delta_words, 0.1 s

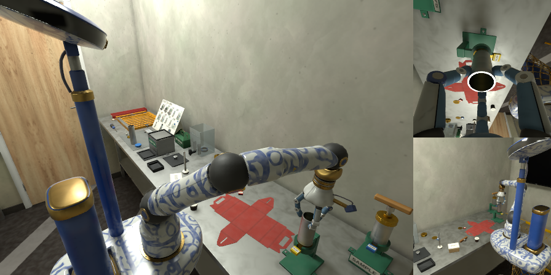R 337 559 570, -6 100 6, -97 -5 -22, 45, tips 0 -30 146, 25 14 146, -27 16 146. Base. Camera 789, -1 40 92, 100 2 0

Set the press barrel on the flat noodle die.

R right 1 down 5 away 1 tipaway 1 close 14t500512495i486492494m515491494 B500500500
